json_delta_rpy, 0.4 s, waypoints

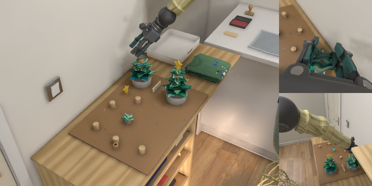R 926 -117 226, 51 44 -74, 65 -76 0, 47. Camera 98 1034 1151, 44 -62 -65, -83 -56 -3

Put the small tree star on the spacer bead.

{"arm": {"position": {"x": -0.2, "y": 0.4, "z": -1.9}, "rotation": {"roll": 0.0, "pitch": -0.1, "yaw": -0.2}, "grip": 0.37}}
